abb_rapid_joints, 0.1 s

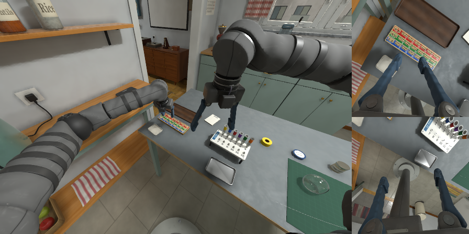R joints 110 43 -85 123 -109 120 -140, 388 -150 321, 0 0 -100, 0 -100 0, 124. L joints 76 18 -77 81 87 -94 71, 674 20 136, 38 -13 -91, -31 -95 0, 45. Camera 103 -4 633, 74 -4 -68, -5 -100 0
T_ROB_R: MoveAbsJ [109.8,43.4,-85.3,122.6,-108.8,120.2,-139.6], vmax, fine, tool0;
T_ROB_R: g_MoveTo 124.0;
T_ROB_L: MoveAbsJ [76.0,18.0,-77.0,80.8,87.4,-93.7,71.4], vmax, fine, tool0;
T_ROB_L: g_MoveTo 45.0;

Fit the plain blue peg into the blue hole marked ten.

Stop;
